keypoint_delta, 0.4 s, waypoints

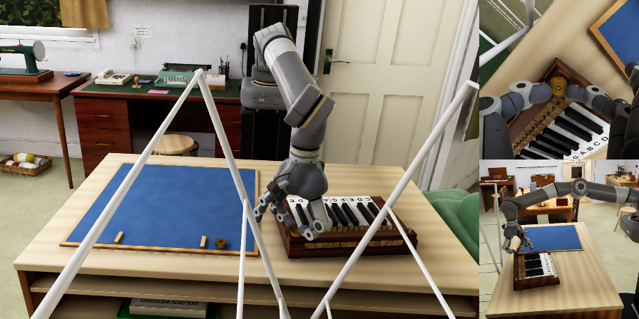R 145 501 724, 0 100 0, -65 0 76, 16, tips 0 -22 158, 30 96 176, 0 18 161, -30 97 176. Base. Camera 570, 1 42 91, 100 -3 0

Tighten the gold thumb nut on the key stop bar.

R500501500482501509517500495t500508496i500500500m500485492r500499500 B500500500
